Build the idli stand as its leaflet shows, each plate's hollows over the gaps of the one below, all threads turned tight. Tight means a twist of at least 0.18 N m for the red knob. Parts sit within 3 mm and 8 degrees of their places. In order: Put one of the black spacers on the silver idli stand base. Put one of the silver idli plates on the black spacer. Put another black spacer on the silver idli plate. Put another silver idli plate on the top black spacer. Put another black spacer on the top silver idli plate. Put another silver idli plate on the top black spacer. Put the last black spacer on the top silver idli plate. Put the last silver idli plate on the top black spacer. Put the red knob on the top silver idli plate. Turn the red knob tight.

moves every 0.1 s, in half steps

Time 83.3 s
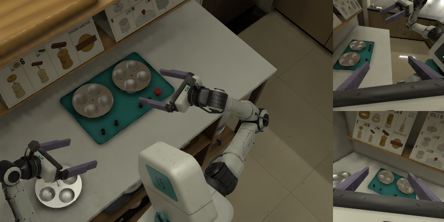C558 R518825480424545547551495586128e616850465 L463835417569550551569473433128e437864346

R500500500500500500460
R497510501501496498460 L500490504
R493526505500490496460 L500474513e486468497
R488550510499482493500 L499450524e476438494
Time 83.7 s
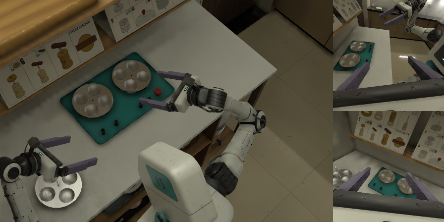C558 R516829480423547543546494589107e615854465 L463832419570551551569473433128e436860346

R483574511498476490460 L496426534e473408495
R479590514498470487460 L498412542e483392502
R478596516499468486460 L497406544e496382507
R476596515499466484475 L497404544e512380515
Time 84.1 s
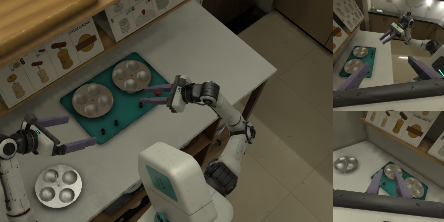C558 R512849483420555524523492597032e609872461 L463812428570551551569473432128e433837346

R477596513499466484500 L495406543
R479596514499466486500 L497424535
R479598514499466486500 L499446527
R478596516499468484500 L498470517
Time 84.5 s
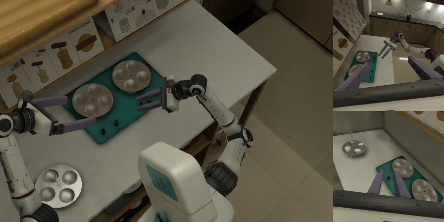C558 R507871487423564502496492600032e608878458 L462797435570551551569473432128e441816352

R478594516499468484500 L499488506
R480594517499466486500
R480594517499466486500e459506514
R472588519500466487500e438506519
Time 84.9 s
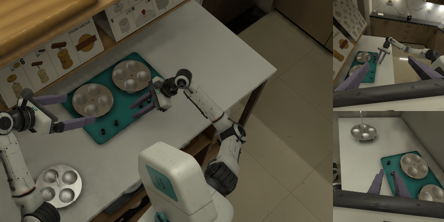C558 R502892490433572482470495595032e601878461 L462796435569551551569473433128e442814353

R462580525500468487500e419498525
R453568529500470487500e406490527
R447558531500472487500e397484524
R457548522501482489500
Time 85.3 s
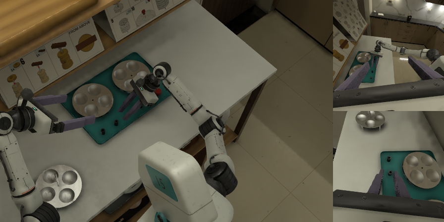C558 R491906496446578467448500586032e581876467 L462796435569550551569473433128e442814353

R473542508503492495500 L500500500
R490528502
R497512501
hold
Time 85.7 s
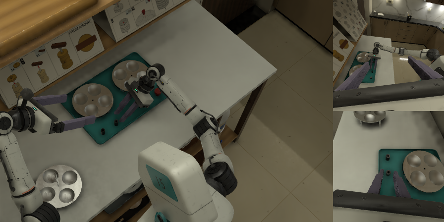C558 R489911496448579467447500585032e575876467 L462796435569550551569473433128e442814353

hold
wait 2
R493508496
R486516493
R485522490
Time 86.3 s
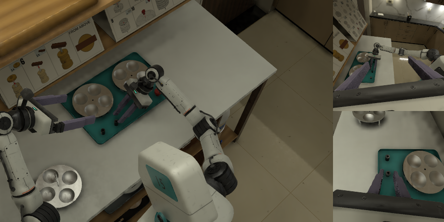C558 R488913496448579468447500585032e575877466 L462796435569550551569473433128e442814353

R485524490
R486524493
R489522494
hold
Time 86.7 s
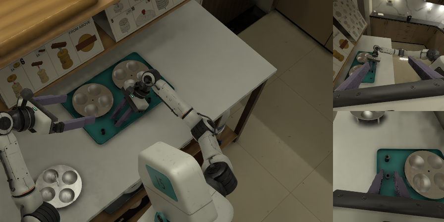C558 R485918494448579467447500585032e573879465 L462796435569550551569473433128e442814353

R498504499
hold
R500500500499500502468
hold
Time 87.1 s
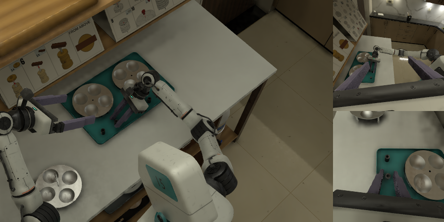C558 R484919494448579467447500585032e573879465 L462796435569550551569473433128e442814353

hold
hold
hold
hold
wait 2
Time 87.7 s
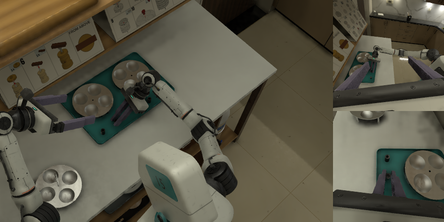C558 R485919494447578467447500585017e573879465 L462796435569550551569473433128e442814353

R498482499
R496462495
R489442483501504498500
R478432465498510499500
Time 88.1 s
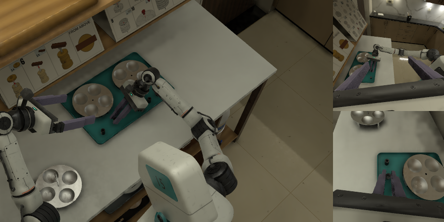C558 R483911492447579468448500585017e574878466 L462796435569550551569473433128e442814353

R463436446498514499500e493506496
R452448432500516500500e485514490
R447456424499518502500e481516488
R447458424499518502500
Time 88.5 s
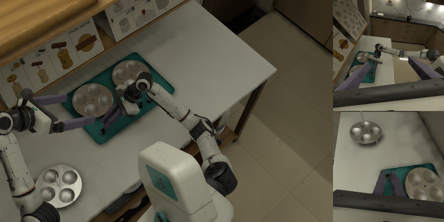C558 R474898478444579475459500591017e571880464 L462796435569550551569473433128e442814353

R447460424497518501500
R445458424497520501500
R447458424500520500500
R447458424500518500500e439500486
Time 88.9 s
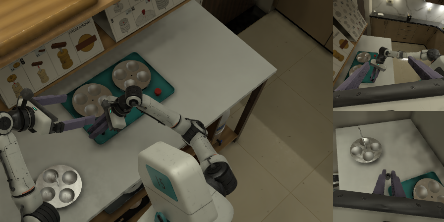C558 R462889462441579484473500596017e562880463 L462796435569550551569473433128e442814353

R446458426499518502500e432496482
R446458426499518502500e429490480
R449458425499520502500
R449460425500520500500
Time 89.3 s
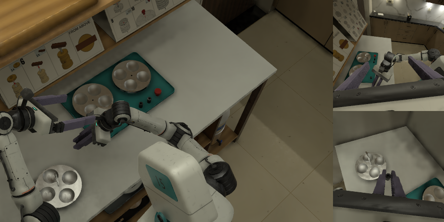C558 R450880445438578492487500599016e547878459 L462796435569550551569473433128e442814353

R447464424500518500500
R446470422499518502500e429462476
R447488424499518502500e441466475
R452506432497516501500e452468479
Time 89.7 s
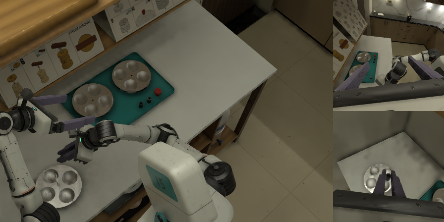C558 R438874428438578501502500600016e531871453 L462796435569550551569473433128e442814353

R465518450497510501500e472482485
R478522468
R490514485500502500500
R497506496
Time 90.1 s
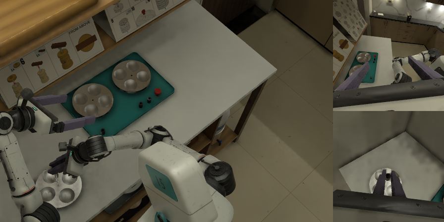C558 R433878420438578504507500600016e526869450 L462796435569550551569473433128e442814353

hold
hold
hold
R500498500501498514500
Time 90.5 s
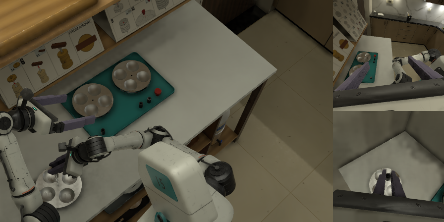C558 R433878420437577504507500600016e526869450 L462796435569550551569473433128e442814353

R501498498500498525500
R503502499499498520500
R500508500
R498514499
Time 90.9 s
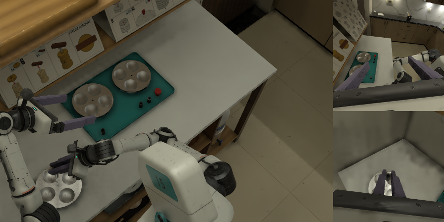C558 R433879420428570503506501600016e533875452 L462796435569550551569473433128e442814353

R500520500
R502528501
R500538500
R498550499
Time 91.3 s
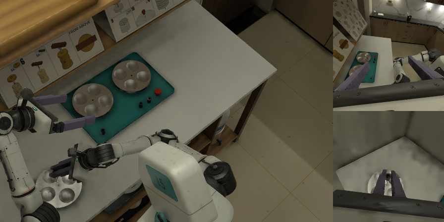C558 R433886420429570504506501600016e535878451 L462796435569550551569473433128e442814353

R500556500
R500560500
R500560500
R500560500
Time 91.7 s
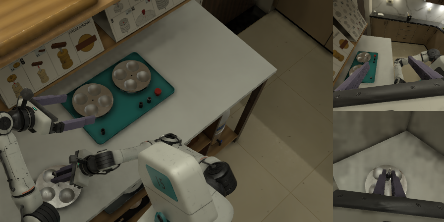C558 R433899420429570503506501600016e540884450 L462796435569550551569473433128e442814353

R500558500
R500552500
R500540500500500500516
R501522498
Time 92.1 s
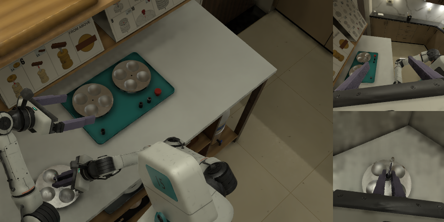C558 R433910420429570503506501600018e544888449 L462796435569550551569473433128e442814353

R502508501
hold
R500500500
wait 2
R514488499
